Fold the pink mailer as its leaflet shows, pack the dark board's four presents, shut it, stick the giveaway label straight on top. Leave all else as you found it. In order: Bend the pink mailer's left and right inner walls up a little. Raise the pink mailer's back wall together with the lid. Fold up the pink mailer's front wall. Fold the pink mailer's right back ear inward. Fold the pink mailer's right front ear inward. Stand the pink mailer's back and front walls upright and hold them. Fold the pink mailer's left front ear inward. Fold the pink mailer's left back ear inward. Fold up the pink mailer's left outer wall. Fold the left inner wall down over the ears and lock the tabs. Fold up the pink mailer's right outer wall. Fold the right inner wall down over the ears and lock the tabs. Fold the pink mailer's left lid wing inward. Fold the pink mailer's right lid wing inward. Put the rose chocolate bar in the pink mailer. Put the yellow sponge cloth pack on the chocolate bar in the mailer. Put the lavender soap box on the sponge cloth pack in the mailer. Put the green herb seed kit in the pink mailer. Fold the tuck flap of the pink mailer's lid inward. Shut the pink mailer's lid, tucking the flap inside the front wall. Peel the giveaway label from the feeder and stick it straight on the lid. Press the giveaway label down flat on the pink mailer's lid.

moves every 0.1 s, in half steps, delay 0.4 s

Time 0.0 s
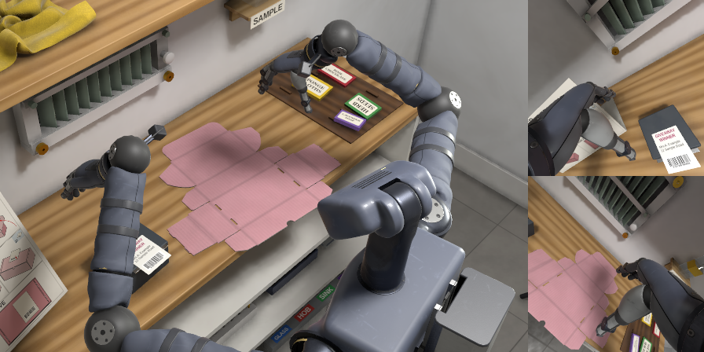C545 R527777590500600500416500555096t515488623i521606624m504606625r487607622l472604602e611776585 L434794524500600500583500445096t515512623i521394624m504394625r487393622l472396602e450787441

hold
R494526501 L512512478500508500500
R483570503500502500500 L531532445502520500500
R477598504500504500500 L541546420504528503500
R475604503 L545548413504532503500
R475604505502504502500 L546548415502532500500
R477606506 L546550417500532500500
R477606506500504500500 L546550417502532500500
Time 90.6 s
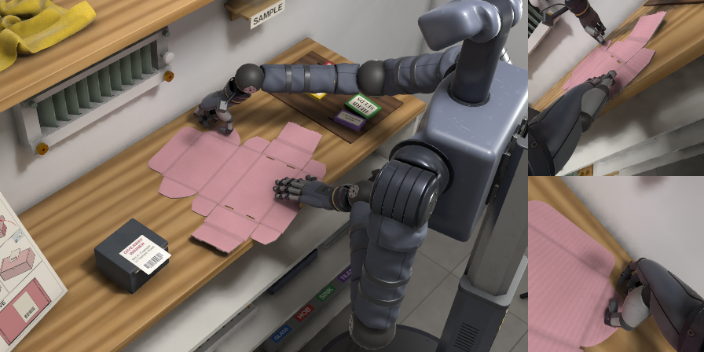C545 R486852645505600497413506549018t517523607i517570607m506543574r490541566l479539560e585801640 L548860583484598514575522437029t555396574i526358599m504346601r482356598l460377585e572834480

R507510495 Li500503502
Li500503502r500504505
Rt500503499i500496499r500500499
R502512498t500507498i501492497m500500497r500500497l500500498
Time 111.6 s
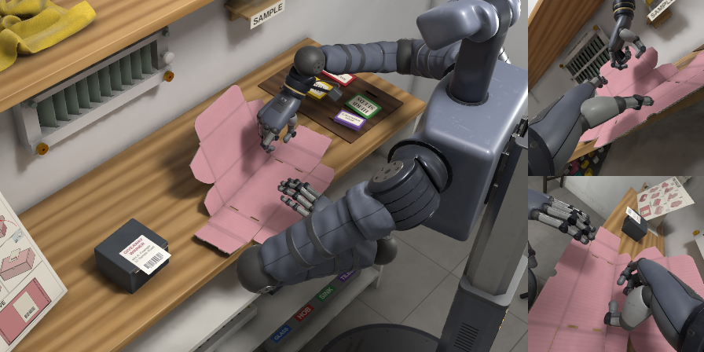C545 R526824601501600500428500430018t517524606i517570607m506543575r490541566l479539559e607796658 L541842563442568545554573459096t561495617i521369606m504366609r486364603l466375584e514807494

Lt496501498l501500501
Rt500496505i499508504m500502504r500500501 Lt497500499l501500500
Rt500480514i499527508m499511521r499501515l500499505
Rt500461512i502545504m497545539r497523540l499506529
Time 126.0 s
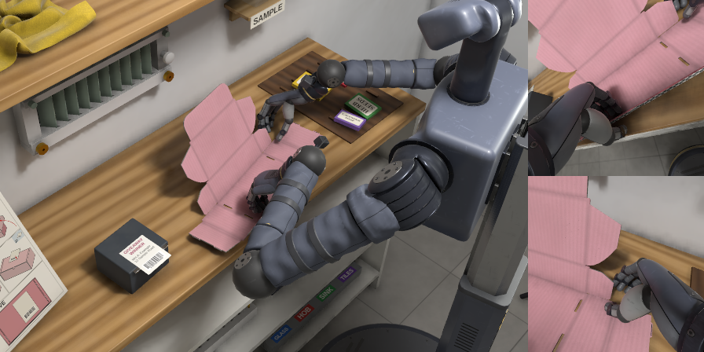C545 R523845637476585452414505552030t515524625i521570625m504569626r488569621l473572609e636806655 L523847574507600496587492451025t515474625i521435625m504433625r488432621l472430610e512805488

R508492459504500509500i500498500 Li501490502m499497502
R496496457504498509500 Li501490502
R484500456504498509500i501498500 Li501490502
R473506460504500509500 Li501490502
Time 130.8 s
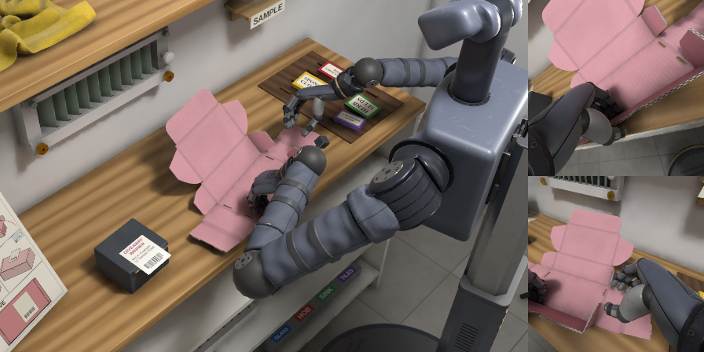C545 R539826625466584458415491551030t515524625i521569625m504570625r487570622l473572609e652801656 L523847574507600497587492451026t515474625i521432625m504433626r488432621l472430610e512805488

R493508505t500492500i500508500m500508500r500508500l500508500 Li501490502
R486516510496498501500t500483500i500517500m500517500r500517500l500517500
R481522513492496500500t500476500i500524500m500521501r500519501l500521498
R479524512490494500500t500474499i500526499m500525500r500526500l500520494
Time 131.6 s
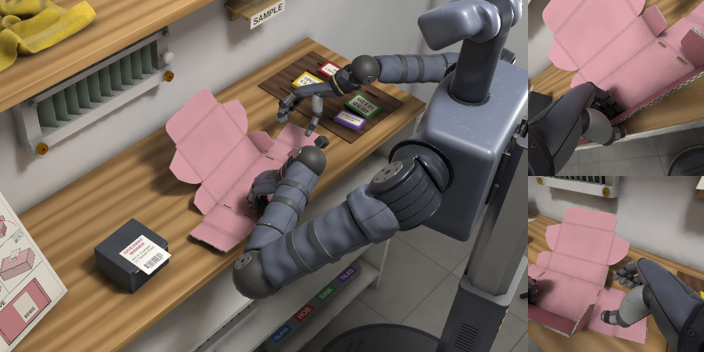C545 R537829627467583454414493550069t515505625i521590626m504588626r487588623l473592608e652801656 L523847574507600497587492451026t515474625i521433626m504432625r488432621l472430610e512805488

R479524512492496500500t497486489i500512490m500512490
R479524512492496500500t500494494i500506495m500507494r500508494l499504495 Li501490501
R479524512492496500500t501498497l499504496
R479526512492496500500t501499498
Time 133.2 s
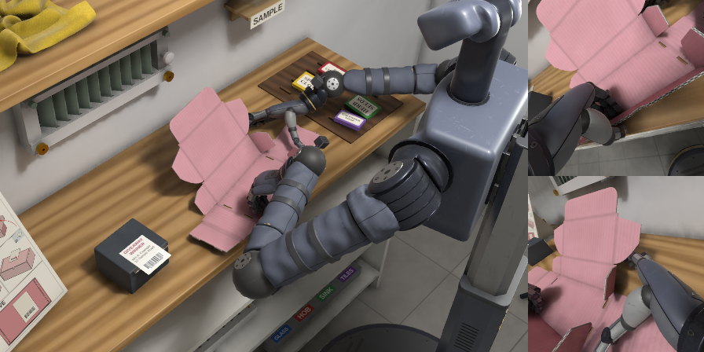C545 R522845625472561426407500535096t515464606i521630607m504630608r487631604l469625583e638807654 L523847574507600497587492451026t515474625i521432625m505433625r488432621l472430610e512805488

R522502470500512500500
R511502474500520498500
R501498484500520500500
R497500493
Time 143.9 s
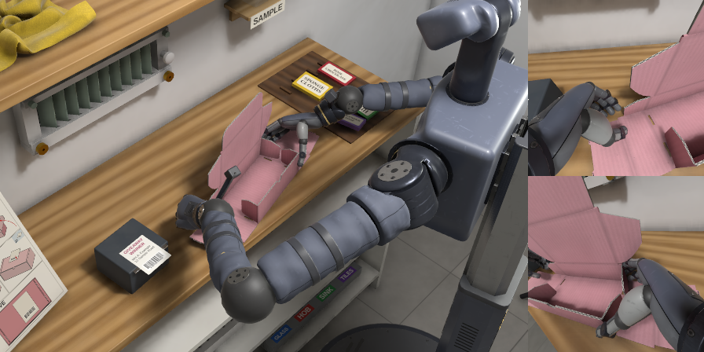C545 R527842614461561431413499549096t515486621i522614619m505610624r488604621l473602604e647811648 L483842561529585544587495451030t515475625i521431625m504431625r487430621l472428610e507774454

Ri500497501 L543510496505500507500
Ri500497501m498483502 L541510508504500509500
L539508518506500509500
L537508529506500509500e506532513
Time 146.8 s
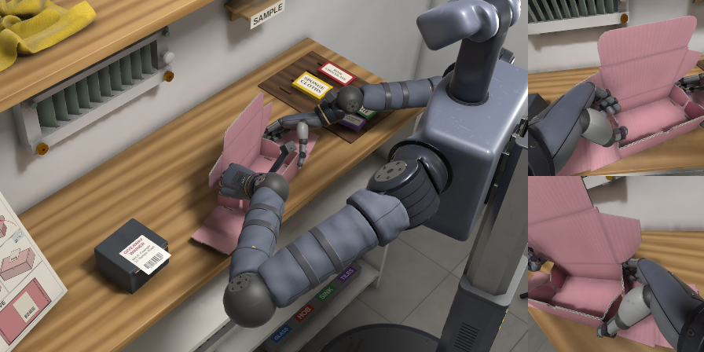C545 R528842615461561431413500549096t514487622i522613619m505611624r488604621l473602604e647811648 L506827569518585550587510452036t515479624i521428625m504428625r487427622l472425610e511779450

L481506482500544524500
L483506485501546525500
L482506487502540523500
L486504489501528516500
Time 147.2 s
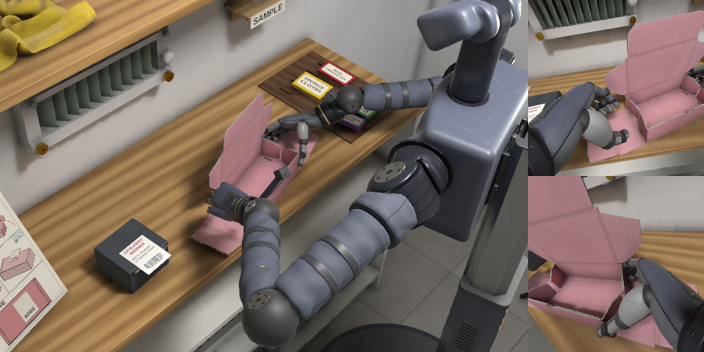C545 R528842614461562431413500549096t514487622i522613619m505611624r488604621l473602604e647811648 L502828555516585550581517444042t515482624i521425625m504425625r487424622l472422610e517771439

L491504494502522513500
L495504495502520513500
L491504492500522512500
L488506488499528516500e468434539
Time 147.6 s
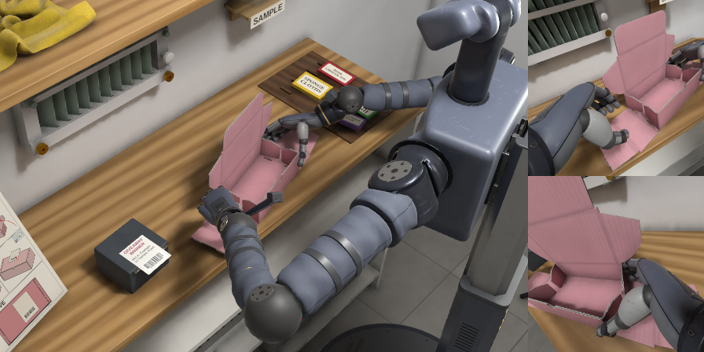C545 R528842614461561431413499549096t515488622i522613619m504611625r488604621l473602604e647811648 L498829551516588545556530423042t515482624i521425625m504425625r487424622l472422610e517764438

Rt498509501i500498501m499486502 L483506481500536522500e478452530
Rt498504501i500499501m499488502 L488510477500542524500e486476522
Rt497501500m500489502 L490512478501544527500e489490516
Rt497500499m500490501 L492514480501544525500e492504511
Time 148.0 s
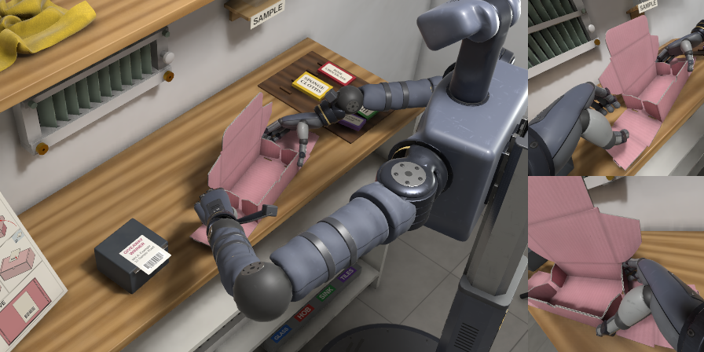C545 R528842614461562431413499549096t515488622i522614619m504611625r488604621l473602604e647811648 L496829549515588544541535416042t515482624i521425625m504425625r487424622l472422610e511753443

Rt498502500i500499501m499487502 L491516484501542525500e492514511
Rt499509502i500498501m499486502 L487538483503532517500e490534510
Rt499517504i500495502m499485502e502498500 L483560483506520509500e492556511
Rt499518504 L488548486506508503500e497546506
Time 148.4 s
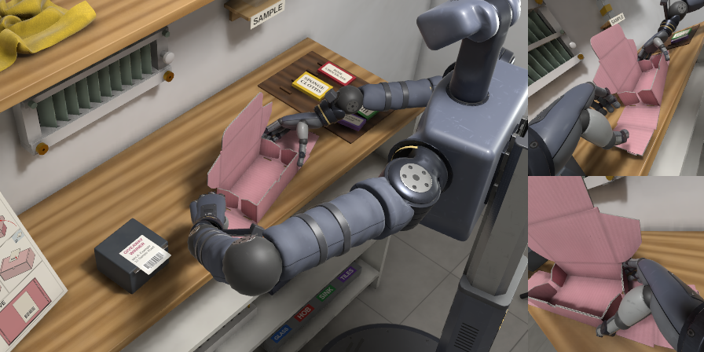C545 R527842615461562431413499549096t515486622i521615619m505611625r488604621l473602604e647811648 L493832544510591541503541409042t515482624i521425625m504425625r487424622l472422610e508747448

Rt499519504m499484502r500499500
L498500500
hold
hold
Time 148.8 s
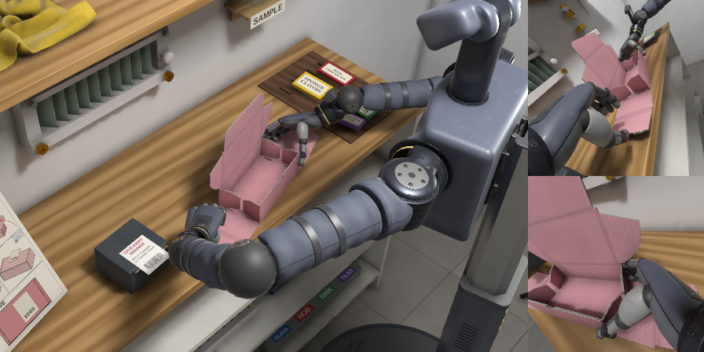C545 R528842615461561431413499549096t514486622i521614620m505610625r488604621l473602604e647811648 L490839541509591541481542412042t515482624i521425625m504425625r487424622l472422610e506754450

hold
Rt500513503i500498501m498487502 L500512500509500498500
Rt500508502i500499501m498488502 L502524500515500495500e504542499
Rt500505501i500499500m498489501 L506522503515500495500
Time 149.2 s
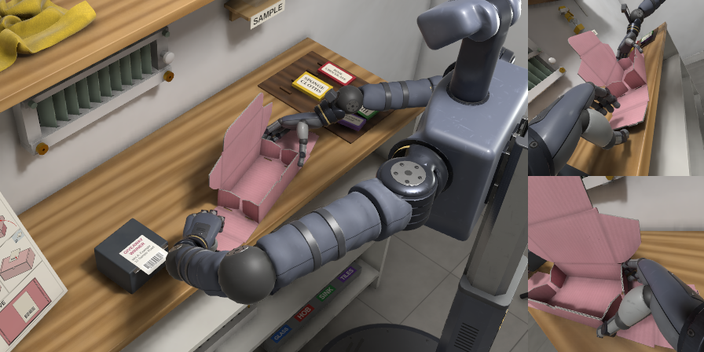C545 R528842614461561431413500549096t514487622i521613620m505610625r488603621l473602604e647811648 L490841541509590542480543412042t515482624i521425625m504425625r487424622l472422610e506756450

Rt499504500m499490501 L508510512511498496500
Rt499503500m499491501 L516502525513500498500
Rt499501500 L522500537517500497500
Rt499506502m499487502 L526496546519500495500
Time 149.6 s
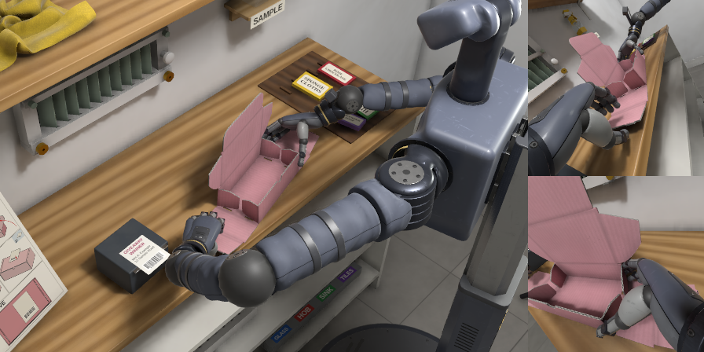C545 R528842614462561431413500549096t515486622i521615620m505611625r488603621l473602604e647811648 L490844541511587548481550415042t515482624i521425625m504425625r487424622l472422610e507762450

Rt499513503i500497501m499485502 L528490548517500495500
Rt500520504i500495502m499485502 L523484541511502498500
Ri500496502m499485502 L516478532500504500500t499499500
Rm499483502 L515466531491508502500
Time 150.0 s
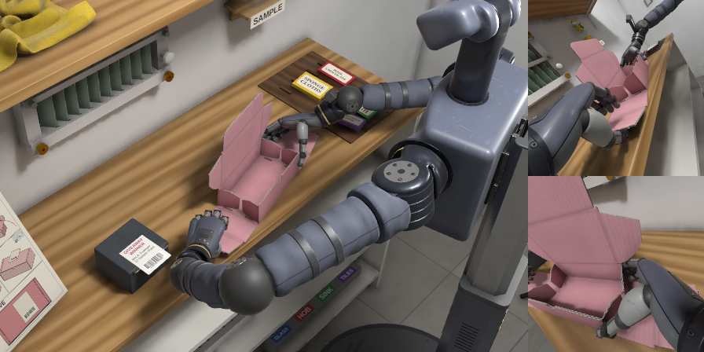C545 R528842614461562431413499549096t515486621i521614619m505610624r488603621l473602604e647811648 L493844546513582556482557420042t515482624i521425625m504425625r487424622l472422610e507765451

L517458538483514505500
Rt499511502i501498501m499487502 L520456544478518508500
Rt499507501 L522462547474520507500t502495499
Rt499504501i501498501m499488502 L521470549474522509500
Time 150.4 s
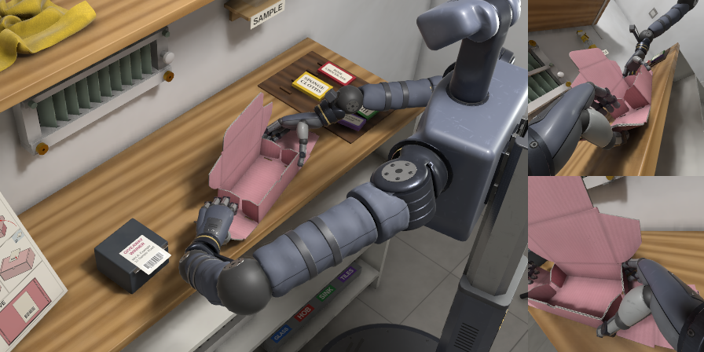C545 R528842615461562431413500549096t514487622i521613620m505611624r488603621l473602604e647811648 L498841554515577561482563425044t515484625i521425625m504425625r487424622l472422610e506768453

Rt499502500i500498501m499489502 L521474549478524510500t502495499
Rt499501500m499490502 L522474545484518507500t501496500e480454561
Rt499501500e498500502 L521474541489512504500e487468548
Rt499506501i501498501m499487502 L520476536496506501500
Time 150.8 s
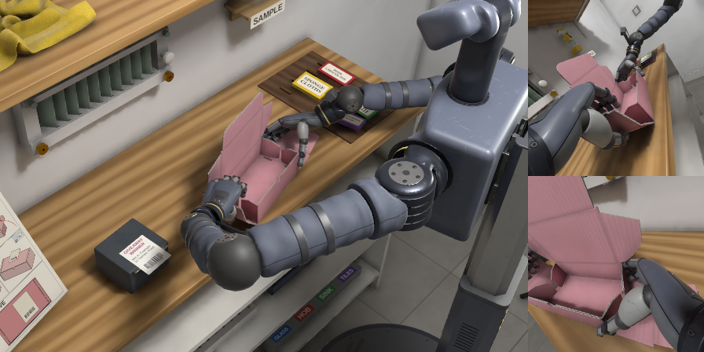C545 R528842615462562431413500549096t515488622i521615619m505612624r488603621l473602604e647811648 L503832563518588545468548418044t514483624i521425625m504425625r487424622l472422610e499754464

Rt499513503i501496502m499485502 L518476536t500496500
Rt500519504i502494503m499484502 L521486541504500499500t499492500
L522492545507500497500t499489499
Rm499483502 L518498534t499481499
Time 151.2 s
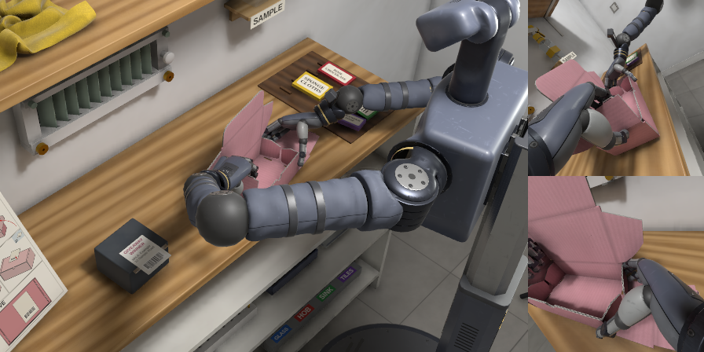C545 R528842615461561431413500549096t514485622i521615619m505611624r488603621l473602604e647812648 L507828571518593533457538418043t516482624i521425625m504425625r487424622l472422610e496747474

L510496514505500497500t499473499
L490482480507498497500t500473498
L470468442507496497500t501484497
Ri501495502 L459466423509492496500t501492498
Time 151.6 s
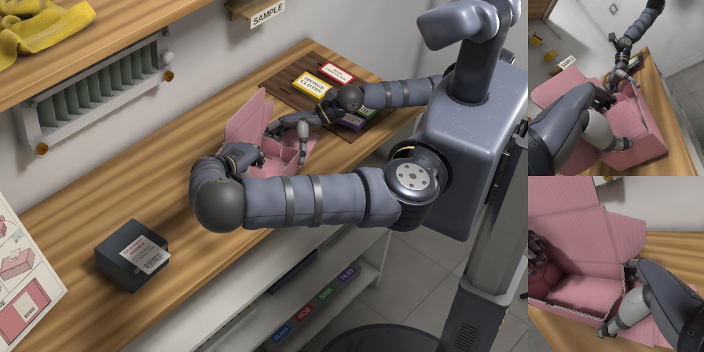C545 R528842616461562432413500550096t512487622i519615619m504611624r488603621l473602604e647811649 L510825578518592534456539419060t516499624i521425625m504425625r487424622l472422610e495746479

Rt500515503i501496501m499486502 L458476421511488494500t500504501e531516408
Rt500510502i500497501m499487502 L460494421515484495500t500511502e538536405
Rt500507501i500498501m499488502 L458510419518480493500t500512502e546542405
Rt499504501m500489502 L459518417518476493500t500508501
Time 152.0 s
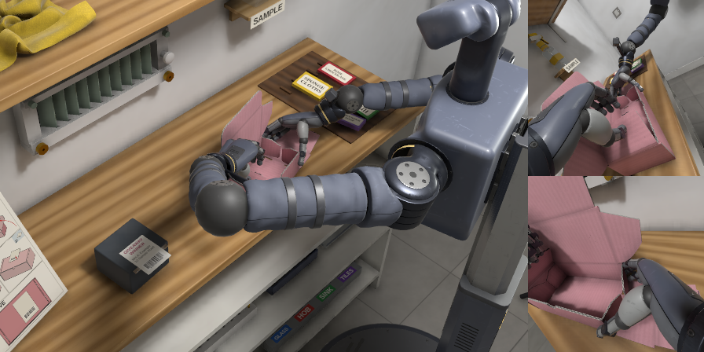C545 R528842615461561431413500549096t514487622i521615620m504611624r488603621l473602604e647811649 L509821575519591537458541419032t515471623i521425625m504425625r487424622l472422610e496745473

Rt498502500m500490502 L460522419518476493500
Rt498503500m500487502 L466530433517482495500
Rt499511502m499486502 L472544444515488495500
Rt499518503i500495502m499484502 L476560455513494496500
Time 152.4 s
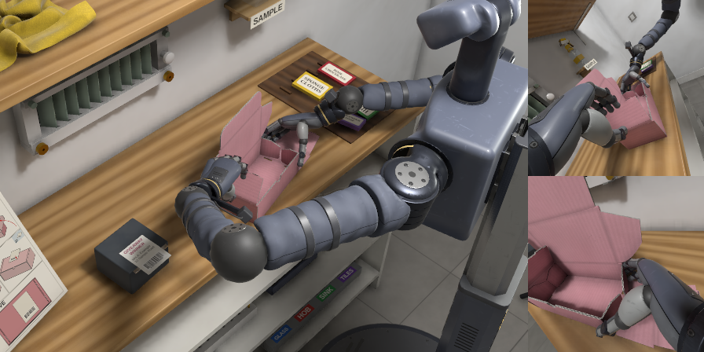C545 R528842614461561431413500549096t515487622i521615619m504611624r488603621l473602604e647811648 L500818558518586548469552420038t515478624i521425625m504425625r487424622l472422610e504750453

Rt499518504 L482570468513498498500
L502550502511500498500
Rt499518503m499483502 L520522536507502497500
L531508555509502498500
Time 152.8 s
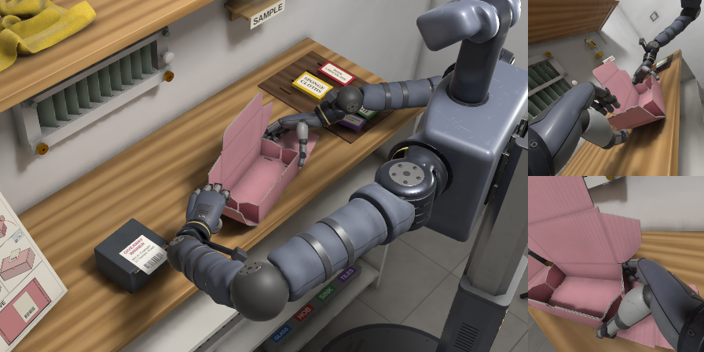C545 R528842614461562431413500549096t514486622i521614620m505610624r488603621l473602604e647811648 L492824544514578561483563424042t515481624i521425625m504425625r487424622l472422610e512758442

L532508557513504496500
L529510554519508495500e480532541
Ri501496501m499481502 L525510553523512494500e478536551
L525504553519518495500e475532558
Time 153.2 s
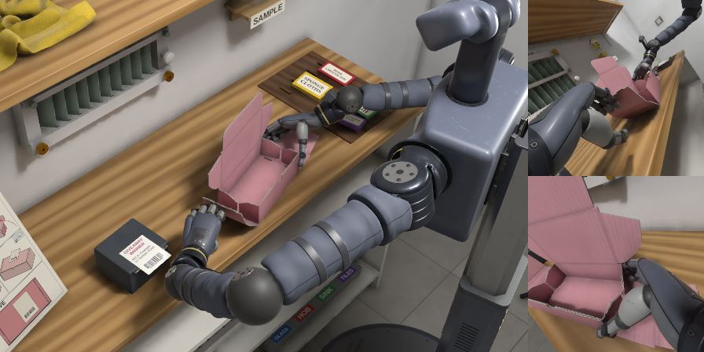C545 R528842614461562431413500549096t514487622i521613620m504610624r488603621l473602604e647811648 L493834545516572567484569430042t515482624i521425625m504425625r487424622l472422610e509766448

L525496551511526496500
Rt499511502i501497502m499485503 L521486549498526502500
Rt499506501i500498501m499486502 L520482546486522508500i500499501
Rt499503500m500487502 L521482542476516510500
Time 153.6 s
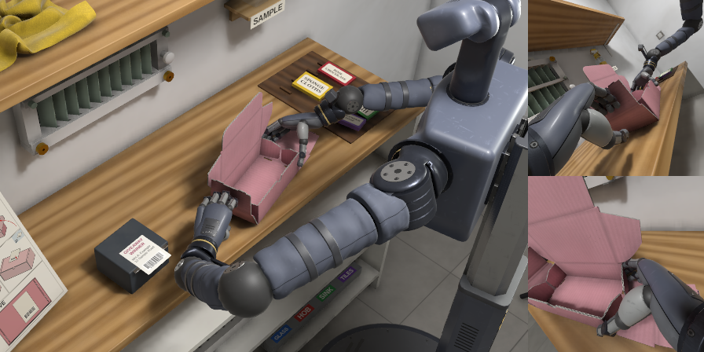C545 R528842614461562431413500549096t514488622i521614619m504612624r488603621l473602604e647811649 L499836556523561576483579442042t515482624i521425625m504425625r487424622l472422610e504773458

Rt499501500i500497501m500488502 L518488536473510513500i501496501
Rt500500499m500489502 L510494520482504511500i501497501
Rt500502500i501499501m500486502
Rt500510502i501498501m500486502 Li499500500m501499501
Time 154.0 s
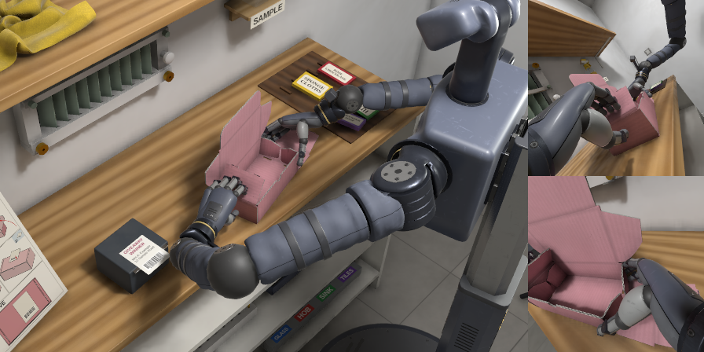C545 R528842615462562431413500548096t514489623i521615619m504613624r488603621l473602604e647811649 L503833565534562570473578444040t515482624i521428625m504425625r487424622l472422610e501772465

Rt500517503i500495502m500484502 Li499501499
Rt500514503i500496502m500488502
Rt500503501i500499501m500496501 Lt500499500i500501500m500499501
Rt500498499i500502499m500500499r500501500
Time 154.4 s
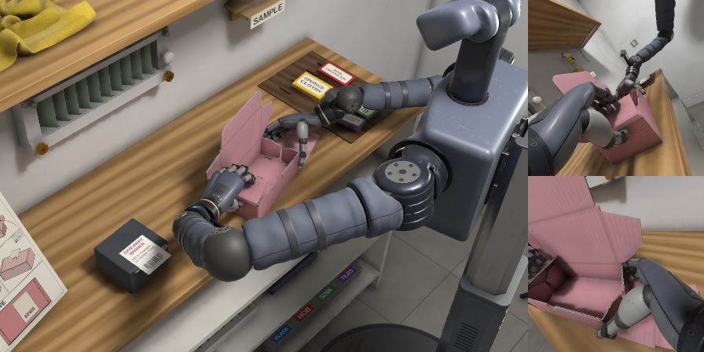C545 R528842615461562431413500549096t514486621i521614619m504611624r488603621l473602604e647811649 L506832569533573560465569436043t515483624i522423626m504425624r487424622l472422610e498766468

Rt500496498i500502498m500502499r500503500l500502499 Lt499498500
Rm500501499
Ri500501499 Lt500499500
L500502500498500500500t500501500
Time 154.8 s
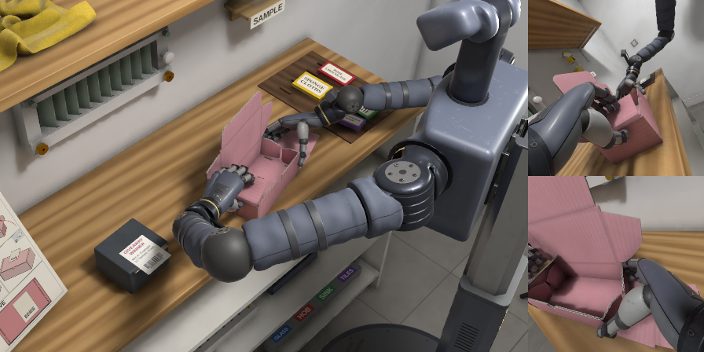C545 R528842615461562431413500549096t514487622i521615619m504612624r488603621l473602604e647811648 L506832569533573560465569436043t515482624i521425626m504425625r487424622l472422610e498766468

R498500502
L500502502498500502500m499502500
R496500501t500501500 L500502508486502508500
L503504515475502514500
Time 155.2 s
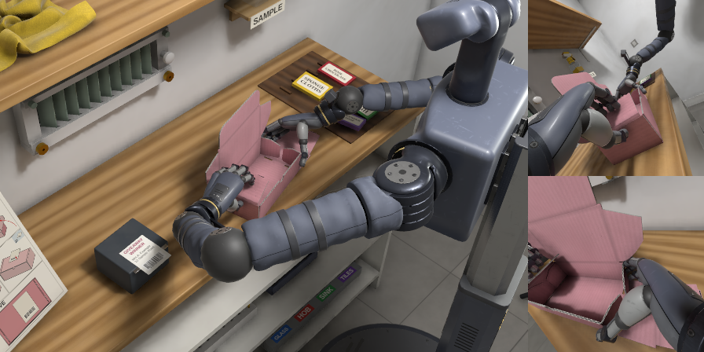C545 R528843615461562431413500549096t514482620i521617617m504614622r487606621l473603603e647811648 L506832569533573560465569436042t515481624i521425626m504423626r487424622l472422610e498766468

R498500502m500498500 L503506517468502516500m500502499
L503510515466502518500
Rt501501501i501499501 L504514513466500518500m500501500e489454535
L504518509468500516500e491462535
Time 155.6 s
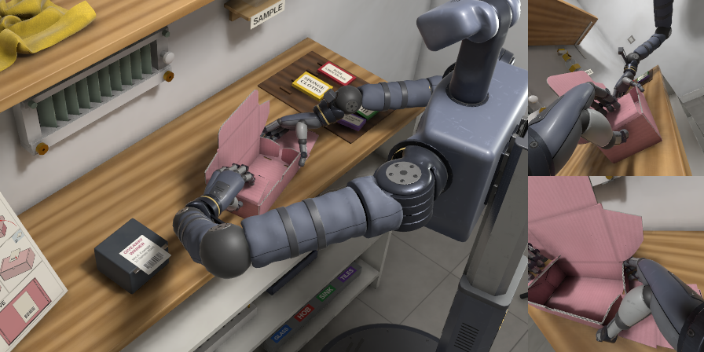C545 R527843615461562431413500549096t514483619i521617617m504614622r487606621l473604603e647811648 L506832570531578555462563432042t515482624i521425626m504424626r487424622l472422610e498764469

Rm500498501 L503520507475500516500e492466541
Rt501502500 L503524505479500512500e493476537
Re500502500 L502516502486500508500m500499500e497486526
Rt500502500 Lm501499500
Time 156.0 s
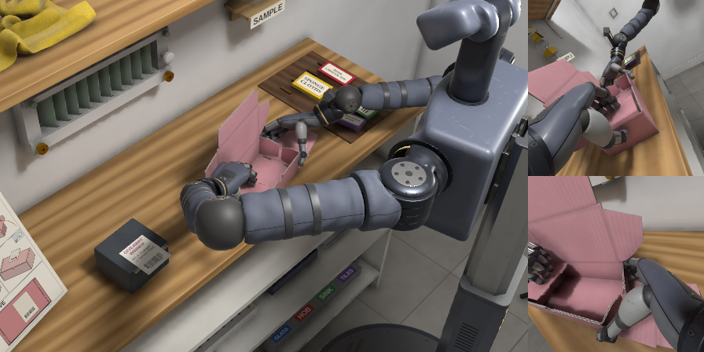C545 R527843615462562431413500549096t514483620i521617617m504613622r487606621l473604603e646811649 L506835572520592535455540420042t515482624i521425626m504426625r487424622l472422610e495754476

Ri500499501
L500498500
Ri499498501
L500502500t500495500i500501500m500504500r500504500l500503500
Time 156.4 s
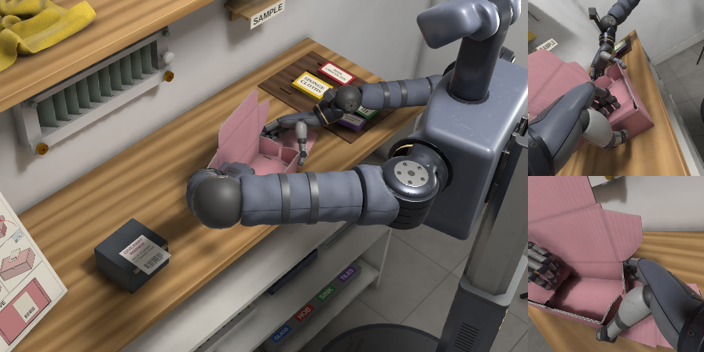C545 R527843615461561431413500549096t515483620i522618617m505614622r487606621l473604603e646811649 L506839573513597522453526416042t515482624i521425626m504425625r487424622l472422610e494748483

Rm499497501 L500510500493500503500m500505500r500505500
Ri500498500 L498518498486500508500t500499500i500502500m499500500r500506500l500506500
L498524498482500511500t501494499i500505499m500500499
Rt500501501 L498524498480500510500t501492499i500506499m500501500r500503500l500504500
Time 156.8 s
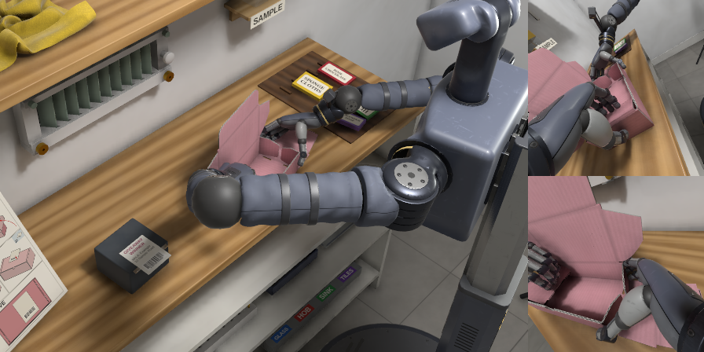C545 R527843615461562431413500549096t514484619i521617618m505613622r488606621l473604603e646811649 L506839573513597523453526416042t515482624i521425626m504425625r487424622l472422610e494748483

Rm500498500 L498522498480500508500r500501500l500503500
L499520496484500509500t500495499i500504500m500503500r500501500
Rt500501500i500501500 L497516495486500508500t500495499i500505500m500503500r500501500l500503500
L497510495491500506500t500495499i500506499m500504499
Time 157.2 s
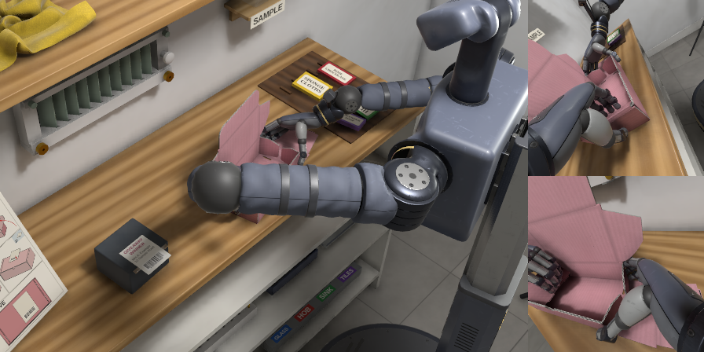C545 R527843615461561431413500549096t514484620i521616617m504613623r488606621l473604603e646811649 L506843572507599513452515414035t515478624i521428625m504426625r487431621l472428610e494745488

L497504495t500493499l500503500
L497500495498500502500t500493498i500507498m500503499r500501500
L497498493t501492498m500503499r500502500l500502500
R500500500t499500500 Lt501492498i500509498m500504499e499502494
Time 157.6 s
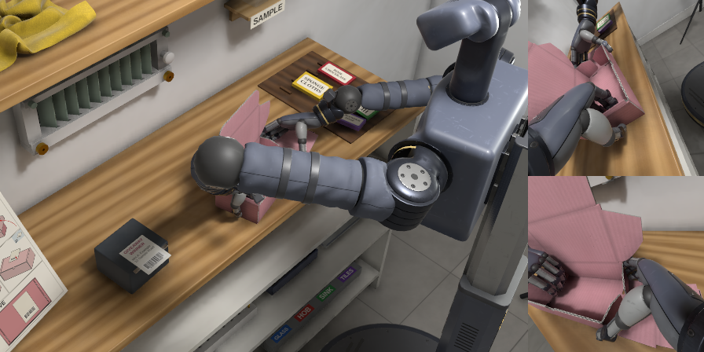C545 R527843615462561431413500549096t514483620i521617617m504613622r488606621l473604603e646811649 L505847571501600501451501413024t516470623i521432625m504430625r487432621l472432610e494739499

Rt499500500i500498501 L498496498t501491497
Ri500496502 Lt501490497i500510498m500504499r500502499l500501500
Ri500497502 Lt501488497r500502499
Lt501487496i499510497m500504499
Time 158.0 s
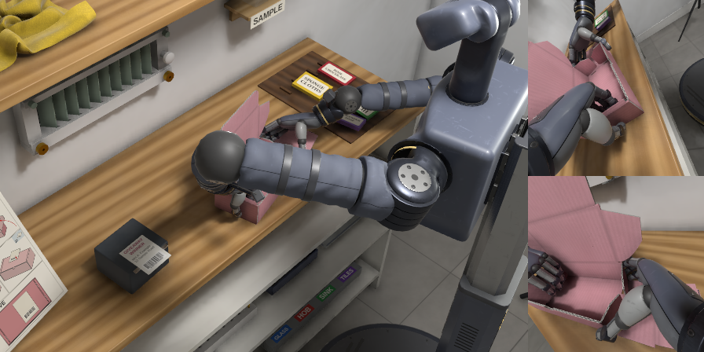C545 R527843615462561431413500549096t515483620i521617617m504613622r488606621l473604603e646811648 L505846570500600500451500413021t516468623i521433625m504432624r487433622l472434610e494738499

L500502500t501485495i499511497m500504499l500501500
Ri500498501m500498501 L500506500t501484495i499512497m500505499l500502500
Rt499501500 L500508500
L500506500t502483494i500513496m500505499r501502500
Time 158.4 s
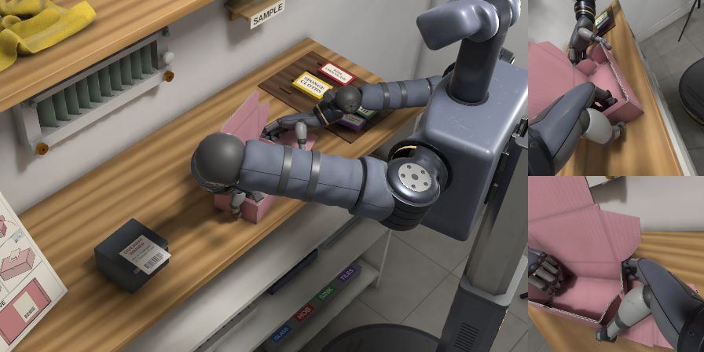C545 R527843615461562431413500549096t514483620i521615619m504613622r488606621l473604603e646811648 L504846570500600500451500413019t516468623i521434625m504433624r487434621l472435610e494738499

Ri501498501 Lt502482494i500513496m500505499
Rm500499500 Lt502481494i499514496l500501500
Ri501497502 Lt502480493m500506498r500502500
Lt502479492i499515495m500506498l500502500
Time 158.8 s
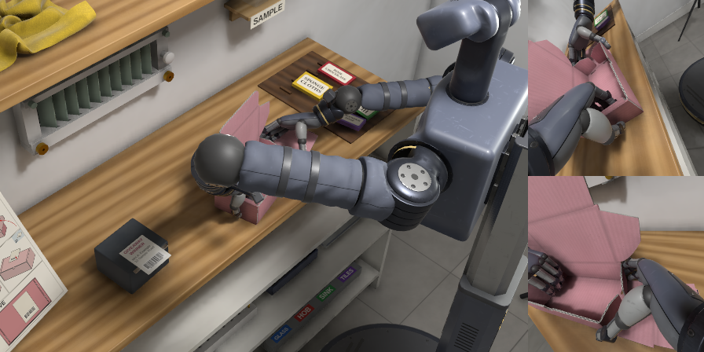C545 R527843615461562431413500549096t514483620i521614619m504612623r488606621l473604603e646811648 L504847569500600500451500413015t515466622i521436625m504435624r487435621l472437610e494739499

Rm501499500
Lt503478491i500516495m500506498r500503499
Lt503477490i499516494
Ri500496502
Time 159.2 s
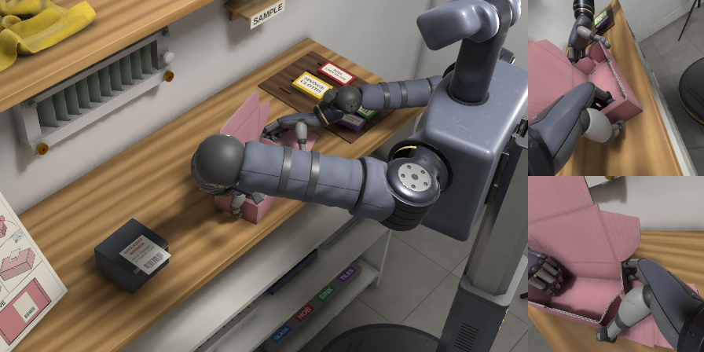C545 R527843615461562431413500549096t514483619i521614619m504613622r488606621l473604603e646811648 L504847569500600500451500413013t515464622i520437625m504436625r488436621l473438610e494739499

L502496502t503475489i499517493m501507497
Ri501495502 L502490502
Rt499502501 L501484504t503473488i500519493m501509497r500503499l500502500
L501480504
